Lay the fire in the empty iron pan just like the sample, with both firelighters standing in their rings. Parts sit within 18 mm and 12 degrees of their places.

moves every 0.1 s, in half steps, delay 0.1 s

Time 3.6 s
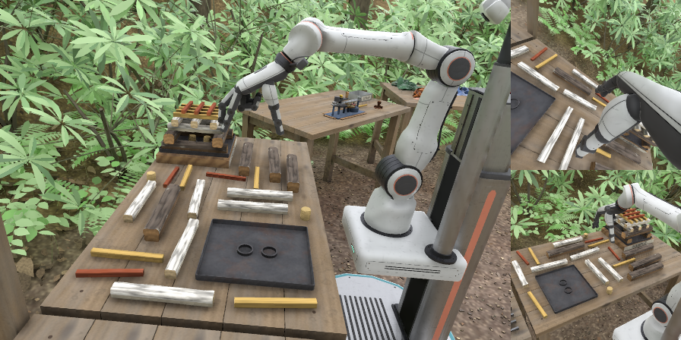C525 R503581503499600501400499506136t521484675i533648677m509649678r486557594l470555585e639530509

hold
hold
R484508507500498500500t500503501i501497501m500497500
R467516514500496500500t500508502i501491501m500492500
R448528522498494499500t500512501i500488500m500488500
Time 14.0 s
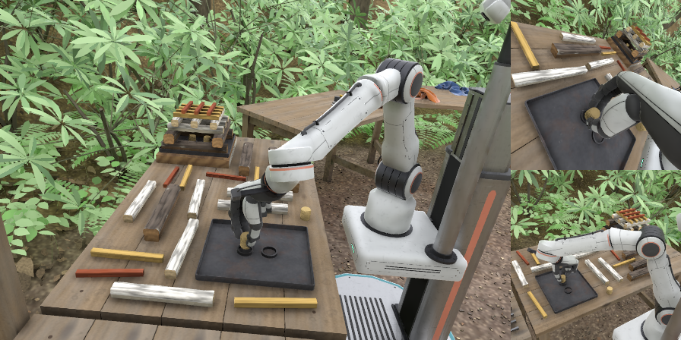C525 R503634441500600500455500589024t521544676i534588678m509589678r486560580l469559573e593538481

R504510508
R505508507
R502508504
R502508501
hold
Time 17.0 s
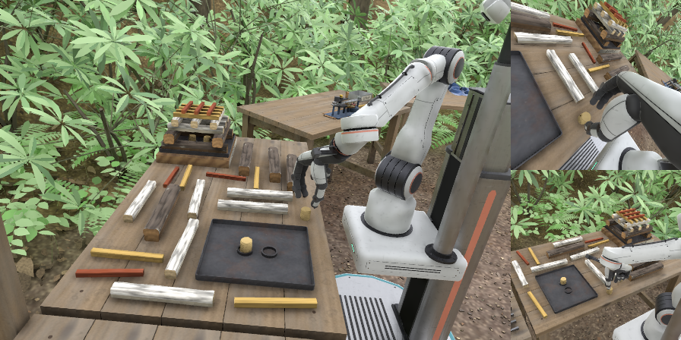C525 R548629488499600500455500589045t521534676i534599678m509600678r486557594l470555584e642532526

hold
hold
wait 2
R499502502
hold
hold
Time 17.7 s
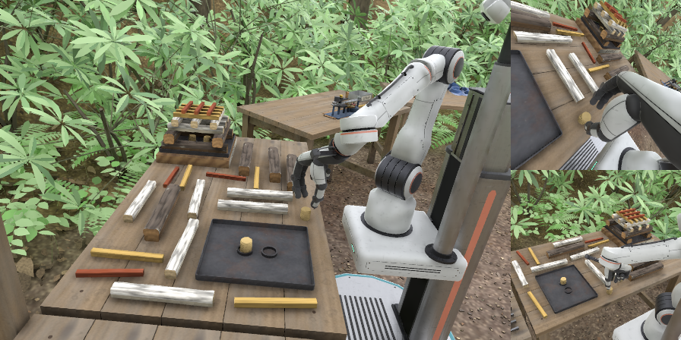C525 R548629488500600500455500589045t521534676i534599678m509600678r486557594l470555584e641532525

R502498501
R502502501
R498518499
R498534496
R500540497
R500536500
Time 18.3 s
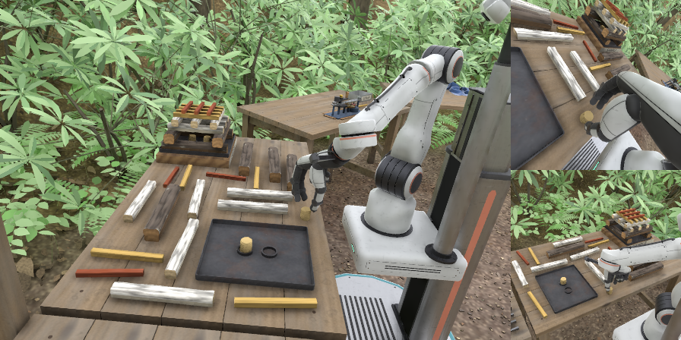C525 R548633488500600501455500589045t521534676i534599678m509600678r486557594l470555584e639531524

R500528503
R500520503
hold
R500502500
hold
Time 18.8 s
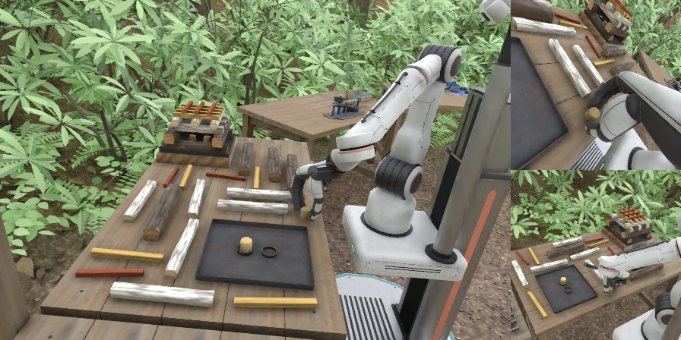C525 R548640488500600501455500589045t521534676i534599678m509600678r486557594l470555584e637531521

hold
Rt500502500i500497500m500497500
Rt500508500i500491500m500491500
R500500503t500511500i500489500m500489500
Rt500503499i499498499m500498499r500500499
Rt500499500i500498500m500498500r499500500
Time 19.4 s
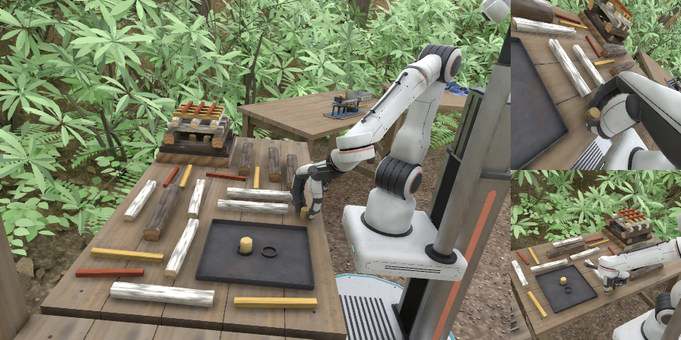C525 R548640488500600500455500589027t521542676i534590678m509590678r486557594l470555584e637531521

Rt500501500i500498500m500498500
Rt501506499i500495499m500495499r500500498l500500498
Rt500500501i500498500m500498500r501500500l500500501
Rt500502500m500498499l501500500
Rt501506499i499497500m500497499r500500498l501500498
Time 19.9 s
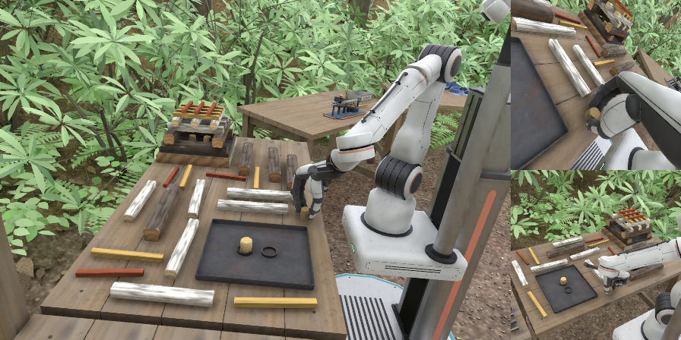C525 R548640488500600500455500589027t521541677i534589678m509589678r486557593l470555584e637531521

Rt501511497i499495499m500495498r499500496l501501496
Rr499500496
Rt501511497i499494498m500494498r500500496l501501496
Rr500501496
Rr500501496l500501497
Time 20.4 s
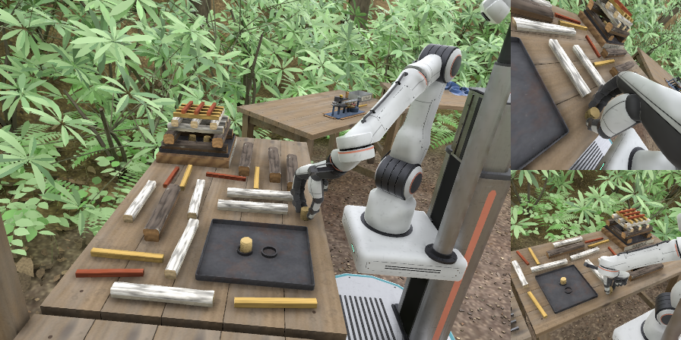C525 R548640488500600500455500589024t521543676i534588678m509588678r486557588l470557579e637531521

Rr500501496l500501497
hold
R500496500r500501496l500501497
R497484497
R492470491500504500500
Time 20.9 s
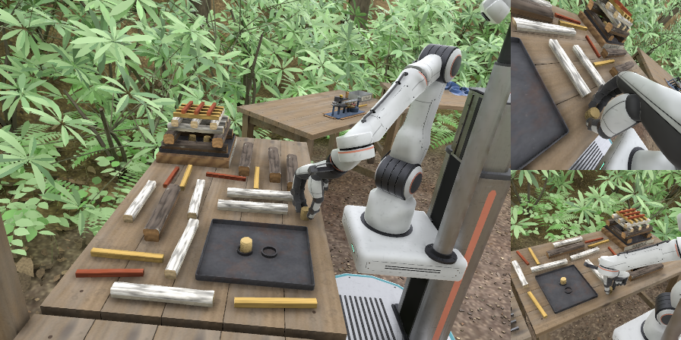C525 R548639487500600500455500589024t521543676i534587678m509588678r486558582l469558574e637531522

R480468471500510500500r499502498l500501498
R465474448500516500500
R455480432500522500500
R452484426498524499500
R449488424498524499500
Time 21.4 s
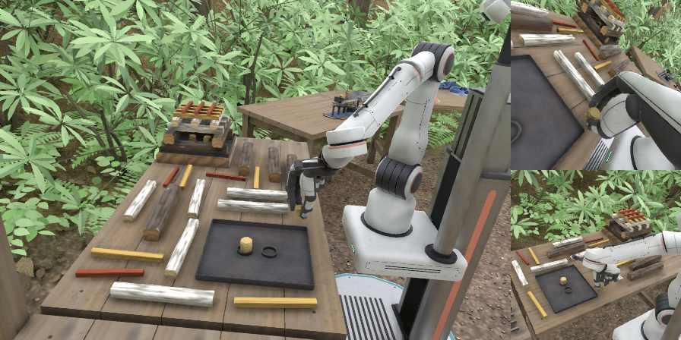C525 R540632475500600501468499595024t521543676i534587678m509588678r486560580l469560572e627529513

R449490424500524500500
R449492424499526502500
R450494425497524500500
R451496428497522500500
R454500433497522500500
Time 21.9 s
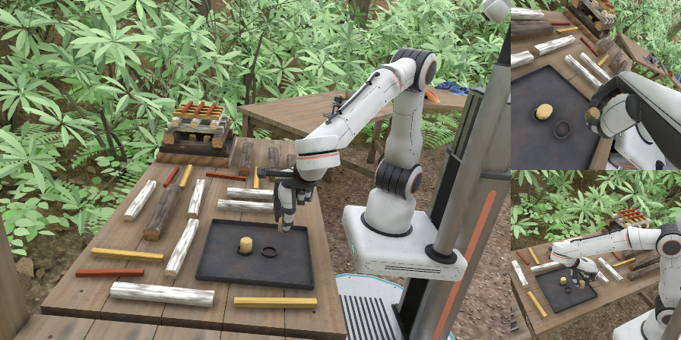C525 R526630454500600501491499600024t521543676i534587678m509588678r486560580l469560572e605532492

R461502441499518502500
R469506453499514502500
R482510472496510502500
R491512490
R496508499
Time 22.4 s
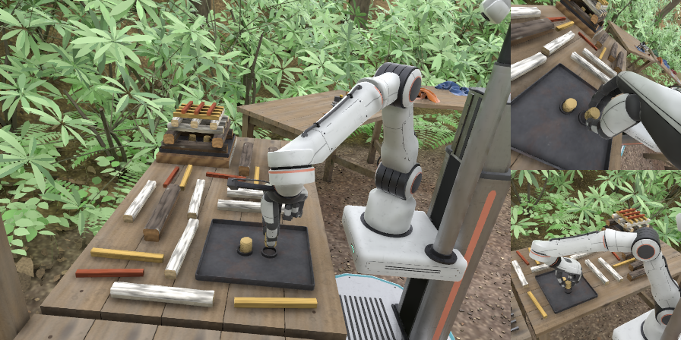C525 R518632441500600501505499600024t521543676i534587678m509588678r486560580l469560572e592540478

R500504500499500502500
R502502501
hold
hold
hold
hold
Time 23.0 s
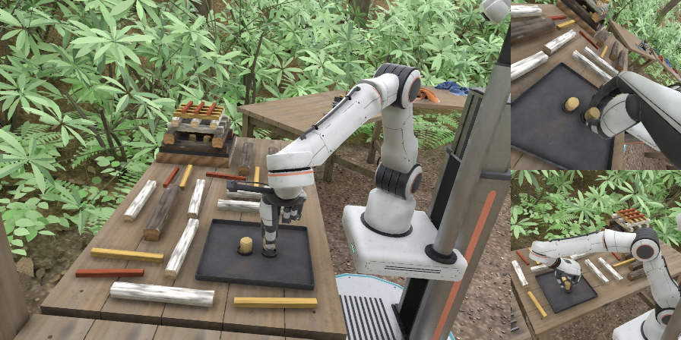C525 R518634441500600500505500600024t521543676i534587678m509588678r486560580l469560572e591541477

hold
R502498504t500511498r500501499
hold
hold
R502498501
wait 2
R502504501
R500510503
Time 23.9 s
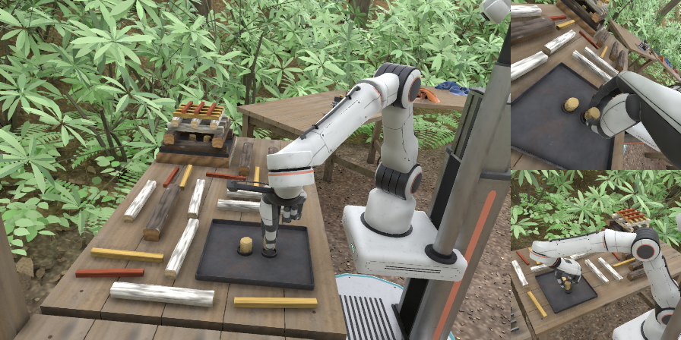C525 R518634441499600500505500600024t521542677i534587678m509588678r486561579l469560572e591540478

R502514504
R505512507
R506510508
R506508505
R503508503
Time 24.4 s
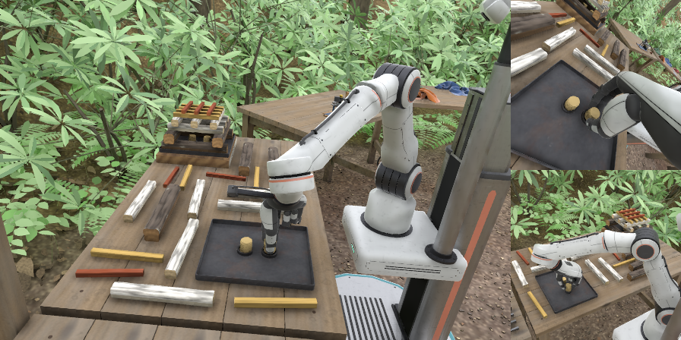C525 R518637442499600500505500600024t521542677i534587678m509588678r486561579l469560572e591540477

R500506500
R500504500
hold
hold
Ri500496499m499495499
Rt500508498i500497499m499496499
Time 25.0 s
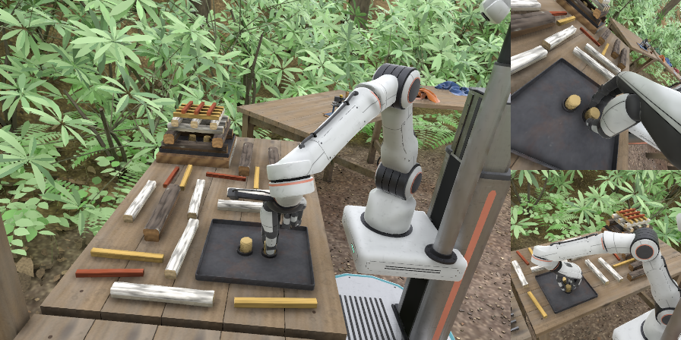C525 R518639442500600500505500600024t521542677i534587678m509588678r486561579l469560572e591541477

R500500503t500503500i500499500m500499500
R500502503t500499500i499500500m501500499
R502500501t500499500i499501500m501501499
R502494501t500498500i500502500m500502500
R502476501t500498500i500503500m500503500
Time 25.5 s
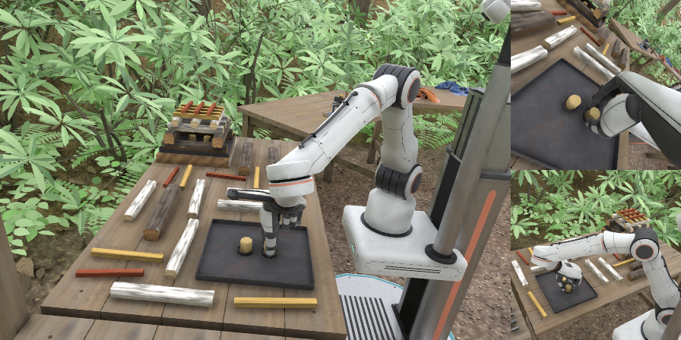C525 R518639442500600500505500600026t521541677i534588678m509589678r486561579l469560572e591541477

R501458506500498500500t500495500i500507500m500506500r500499502l500499502
R495450527500492500500t501490500i500511500m500511500
R491454555500484500500t501491500i500511500m500511500r500497508l501497507
R486470582498474499500r500498506l502496506
R482482600500468500500l501498507
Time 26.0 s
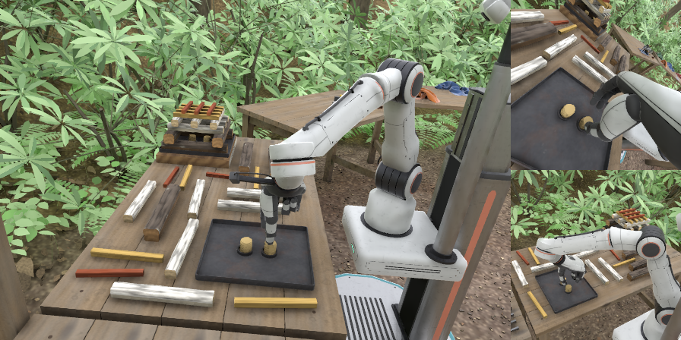C525 R517631445500600500501500600045t521533677i533598678m509599678r486560581l468559574e595537483

R483488611500464500500i500501500r500500503l501500505
R486490611502464501500r500500503l500501504
R489492610502464501500r500500503l501500503
R490492612502464501500r500500503
R494494610502464501500r500500503
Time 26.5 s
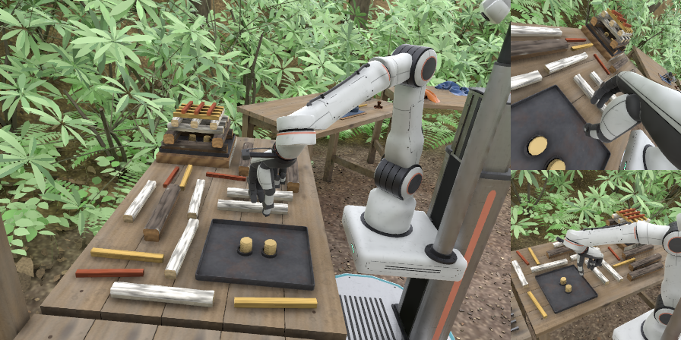C525 R512627475501600499466501594053t521529677i533603678m509604678r486558590l469556584e610530500

R499494611503464503500
R502494613503464503500r500499502
R503494612502464504500
R506496612500464503500
R509496611500464503500
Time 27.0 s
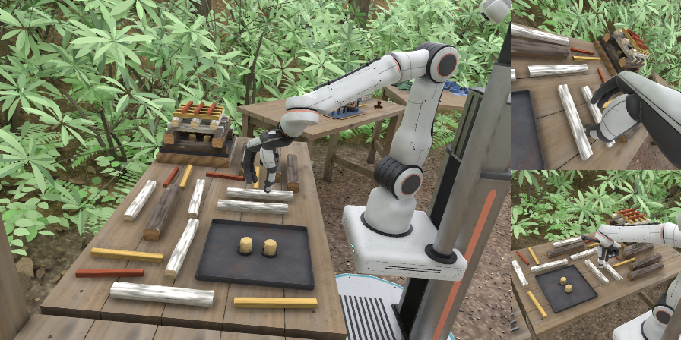C525 R511625505501600499436501577053t521529677i533603678m509604678r486557594l470556585e630529511

R511496608502466504500
R515498601503468503500
R515498591502470501500
R513498578500474503500
R514498574502478504500
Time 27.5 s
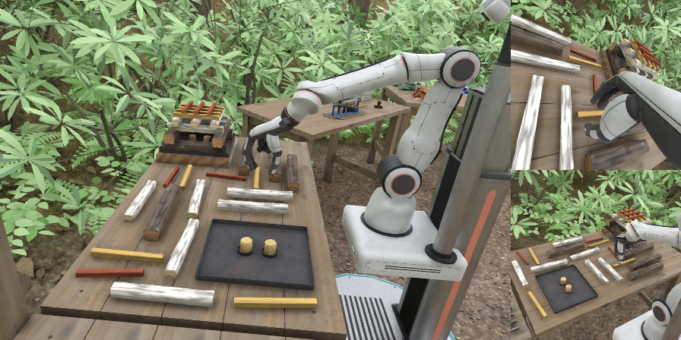C525 R514625532501600499415502553053t521529677i533603678m509604678r486557594l470556585e642531506

R515498570503478503500
R516498568502478501500
R516500568502480501500
R519502568502478501500
R519500568502476501500
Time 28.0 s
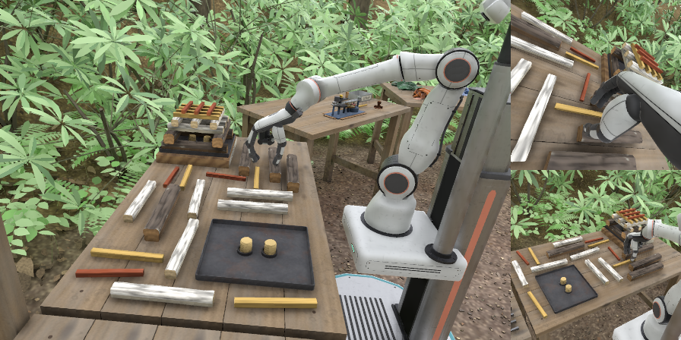C525 R518625551500600499406500534053t521529677i533603678m509604678r486557594l470556585e639530501

R521500569500476500500
R522502573500476500500
R527504580502474501500
R526506571503476500500
R522510558501480498500
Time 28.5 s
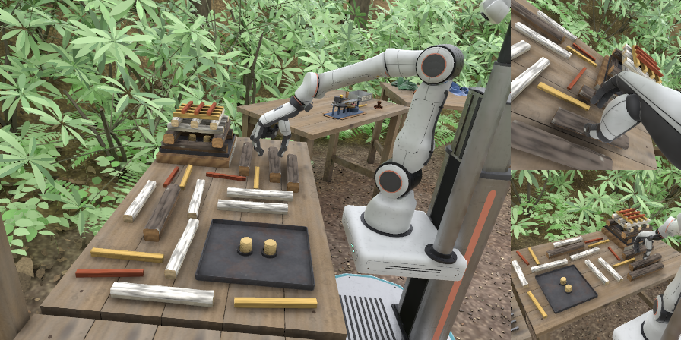C525 R524625571499600499401499511053t521529677i533603678m509604678r486557594l470556585e628529504

R515510536501488498500
R506506515
R502500501
hold
R501498498500498500500
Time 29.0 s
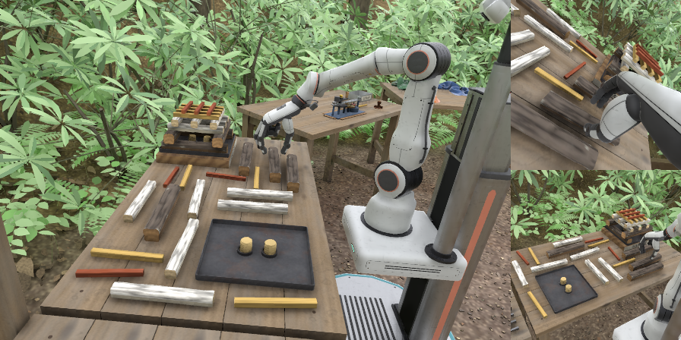C525 R527627579500600500400500501053t521529677i533603678m509604678r486557594l470556585e622529509

hold
R500500500500500500500
hold
R501502498
R503516500500502500500
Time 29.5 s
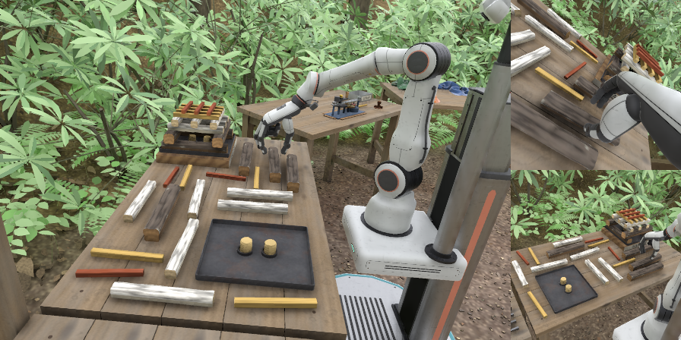C525 R527627579500600500400500501053t521529677i533603678m509604678r486557594l470556585e622529510

R504532501
R504540501500502500500
R502536501
R500530500
R501520498
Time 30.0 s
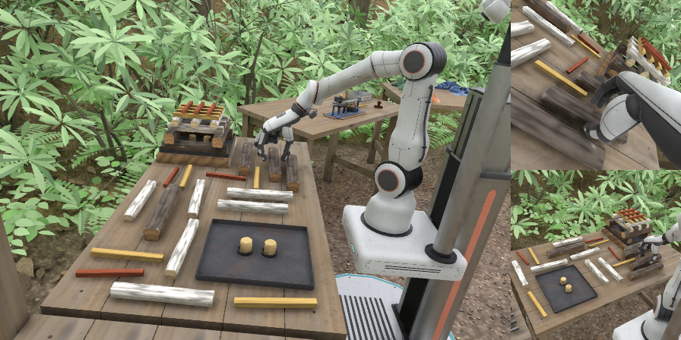C525 R528636580500600500400500502053t521529677i533603678m509604678r486557594l470556585e620529512

R501510498
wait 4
R501500498
R500500497
hold
hold
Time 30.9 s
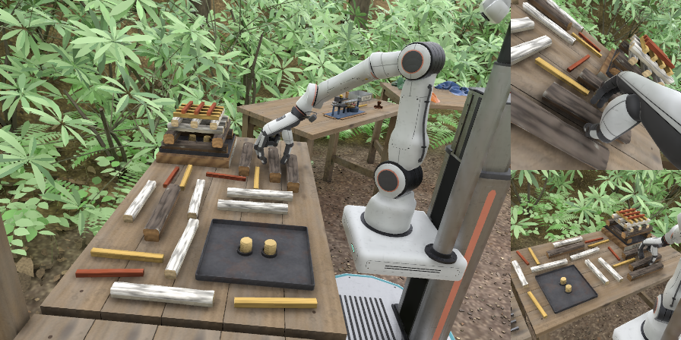C525 R528638579500600500400500502053t521529677i533603678m509604678r486557594l470556585e620529512

hold
Rt500506500i500495500m500495500
Rt500512500i500489500m500489500
Rt500505499i500498500m500499500
Rt501512497i499496499m499497498r500501497l500500497
Rt502522493i499492497m499493496r500500496
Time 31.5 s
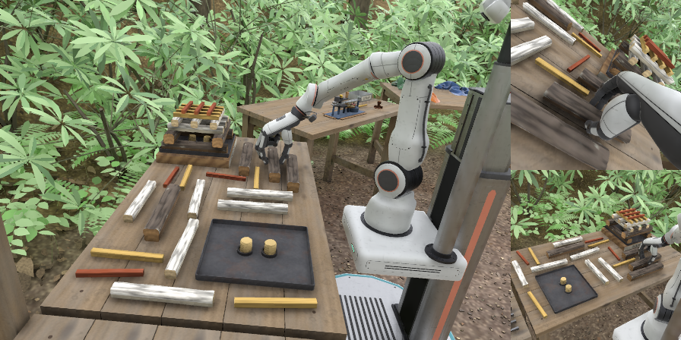C525 R528638579500600500400500502040t521536677i533597678m509598678r486557594l470556585e620529512

Rt503529491i499487496m499487495r500500496l501500496
Rt502526492i499487496r500500496l501501496
Rt502526492i498485496m500486496r500500496
R501488498t502527492r500501496l501501497
R500470497r500501496l500501497
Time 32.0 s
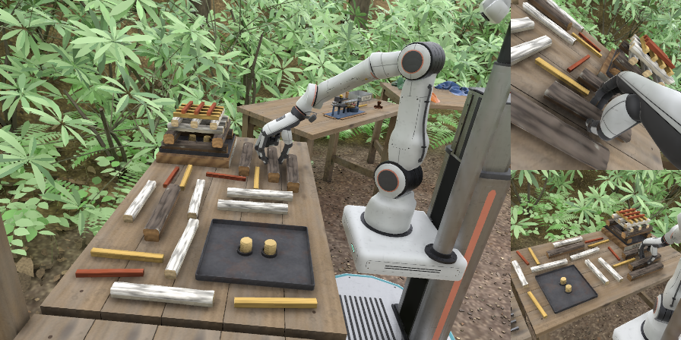C525 R528638579500600500400500502034t522541675i533596677m509596677r486557587l470557578e620529513

R497454482500492500500r500501496l500501497
R494450454500482500500r499501496l500501497
R490456427500472500500
R489466413500466500500r499501497l500501498
R487476406500464500500
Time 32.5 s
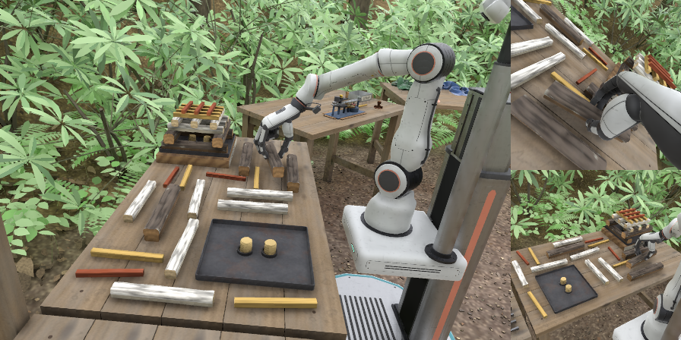C525 R527628570500600500400500490034t522541676i533596677m509596677r486558582l470558574e624529507

R487484403497462500500r500502498l500501499
R488488402497462500500
R488492402497462500500
R488492402497462500500
R487496403496462499500
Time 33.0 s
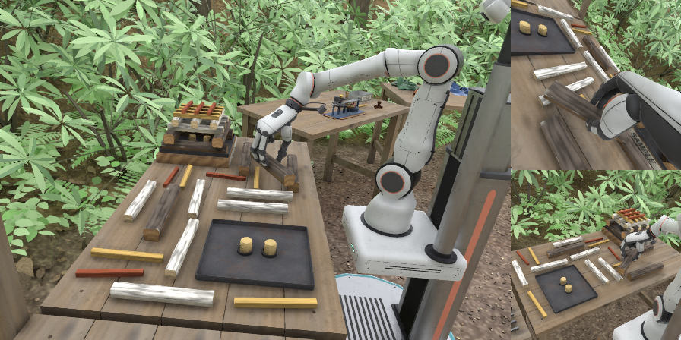C525 R523624542500600502411501454034t522541676i533596677m509596677r486560579l469559573e630529504

R488496404497464500500
R488498402497464500500
R488498402497462500500
R488500404496462499500
R488502404496464499500
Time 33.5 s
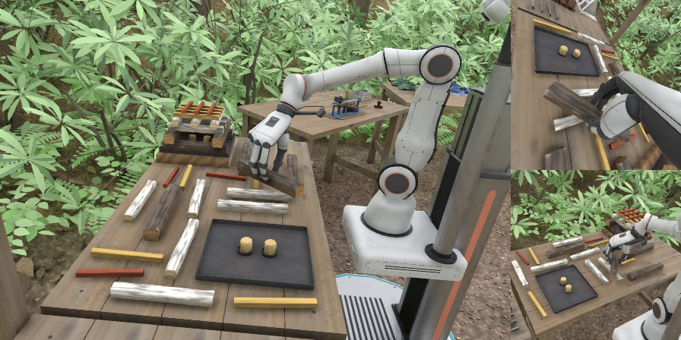C525 R520624516500600502433502426034t522541676i533596677m509596677r486560579l469559573e630529506

R487502406496464502500
R487504403496462502500
R487504403496462502500
R488506402497464500500
R488508404497464500500
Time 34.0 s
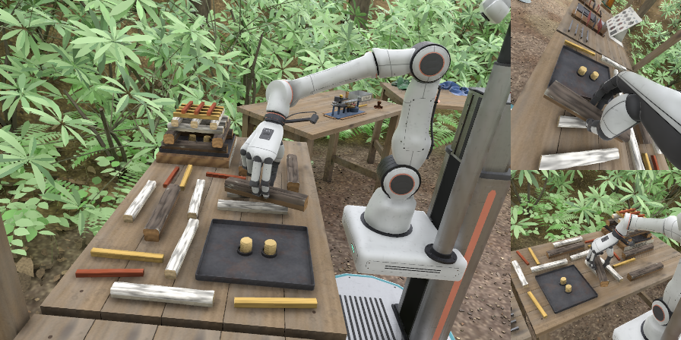C525 R516625490500600502462502408034t522541676i533596677m509596677r486560579l469559573e622529509

R489510407496464499500
R489510416494466501500
R492512428496472502500
R495512446497480500500
R496510468497488500500
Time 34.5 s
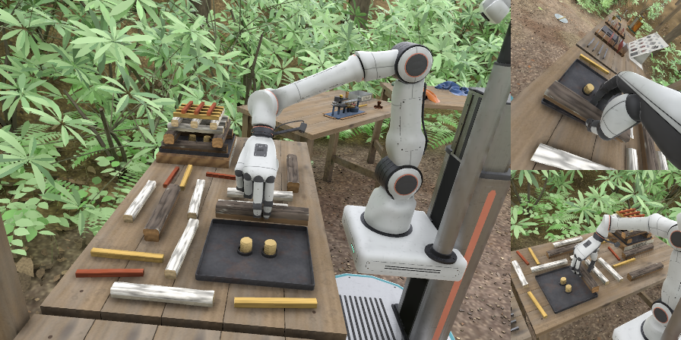C525 R513629468500600501491501400034t522541676i533596677m509596677r486560579l469559573e609530508

R499504486
hold
R502498501
hold
hold
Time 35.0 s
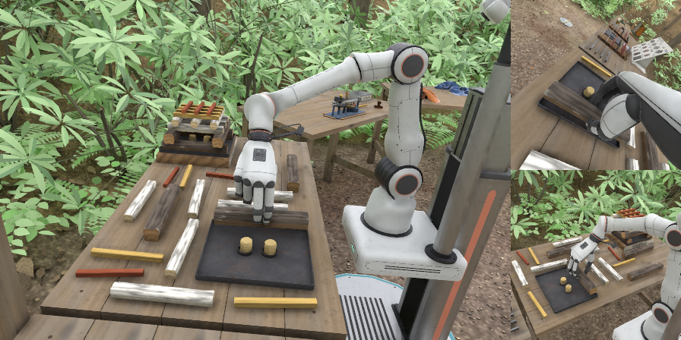C525 R513630465500600500494500400034t522541676i533596677m509596677r486560579l469559573e606530507

R499508504
R496520505
R497526503
R500524503499498502500
R503518503
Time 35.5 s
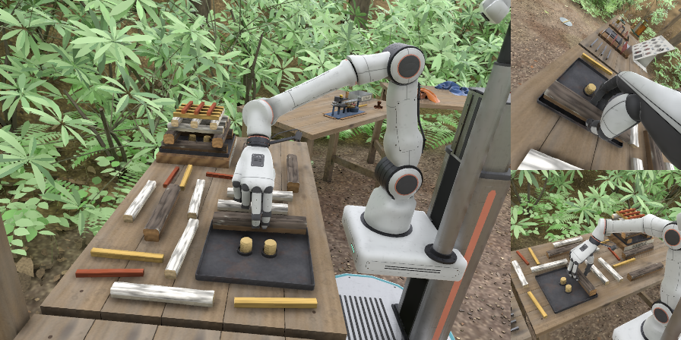C525 R512635465500600500494500400034t522541676i533596677m509596677r486560579l469559573e604531507

R502510501
R502502501
hold
hold
hold
hold
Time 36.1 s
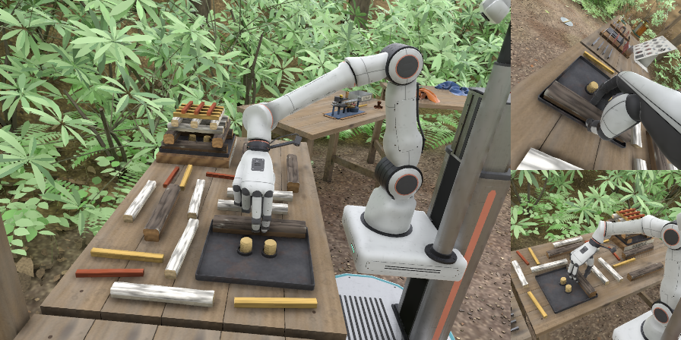C525 R512637465500600500495500400034t522541676i533596677m509596677r486560579l469559573e603531507

hold
hold
R503496503
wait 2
R502498501
R502500501t502521494i499489497m499490496r500501500
R502502501t500507498i500496499m500496499
Rt500499500i500501500m500501500r500499500
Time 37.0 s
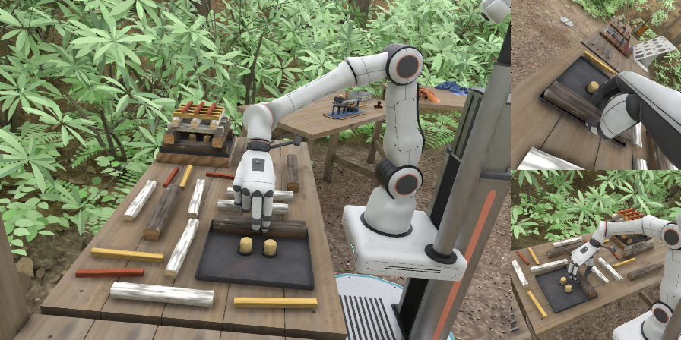C525 R512637465500600500495500400034t522540676i533596677m509596677r486560580l469559573e603531507

Rt500499500i500501500m500501500r500499500
R502494501t500499500i500502500m500502500
R502478501t500498500i500502500m500502500
R501460506500502500500t500493500i500505500m500505500r500500502l500499502
R499452523500508500500t500492500i500505500r500497504l500500504
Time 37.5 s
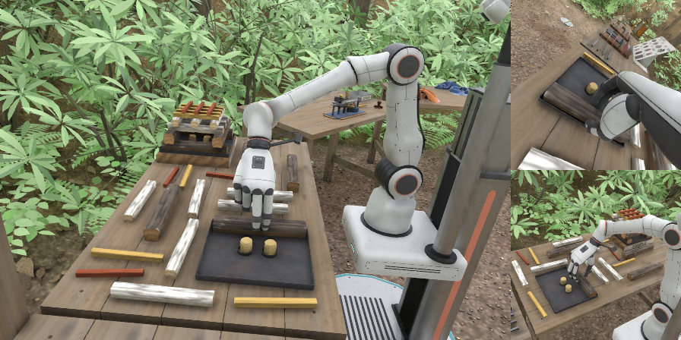C525 R512636465500600500495500400040t522538676i533599677m509599677r486559580l469559573e603531507

R499454546500516500500t500494501m500503501r500498508l500499505
R495468571498526499500r500499506l502496506
R494482591498532499500r500500504l502496505
R492492600500534500500i500500501r500500503l501498504
R493494599500536500500r500500503
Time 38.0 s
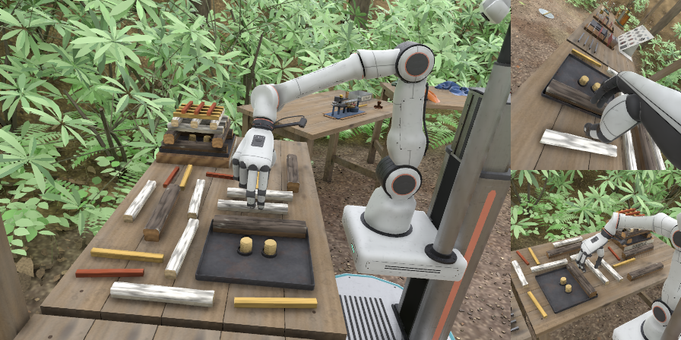C525 R511626480500600499477498403053t521530677i534604677m509604678r486557588l470555580e611529509

R495494597500536500500r500500503l500500502
R493494599500536500500r500500503l500500502
R493496599502534501500
R492498600502534501500
R493498599502534501500
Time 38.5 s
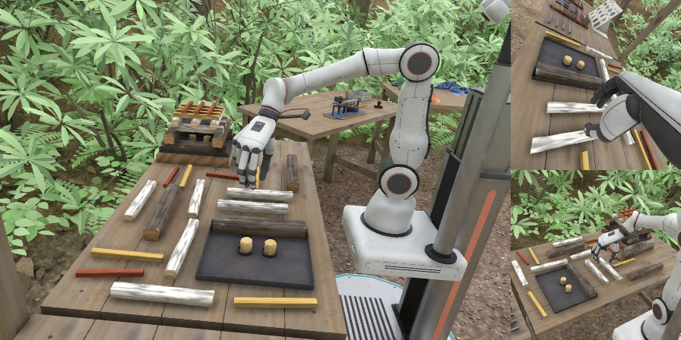C525 R509625509498600497444496417053t521530677i534604678m509603678r486557593l470555584e617529511

R492498600503536500500
R492498597503536500500
R493500599502536501500
R493500596502534501500
R493500599503534503500
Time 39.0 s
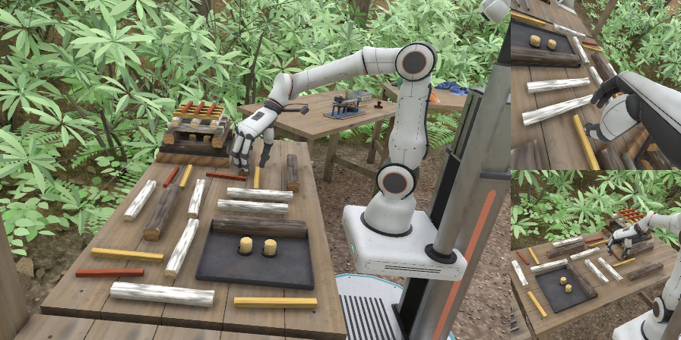C525 R507624536497600496420495441053t521530677i534604678m509603678r486557593l470555584e617529512

R492500597503534503500
R493500599502536501500
R492502597503536500500
R492502597504536501500
R492504597503536503500
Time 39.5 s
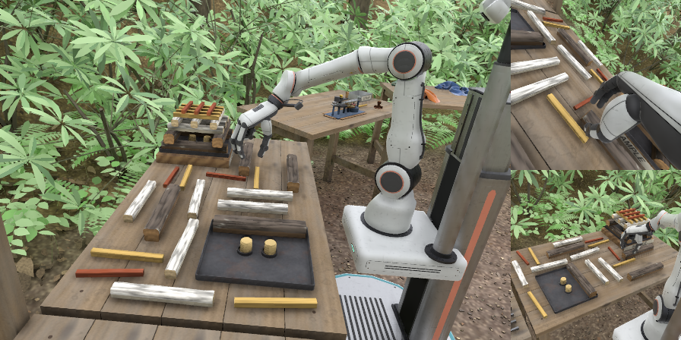C525 R504625562495600497405495470053t521530677i534604678m509603678r486557593l470555584e613529516

R492504597503536503500
R493506590503532503500
R494506579503528503500
R497510560503522500500
R495510540503516500500
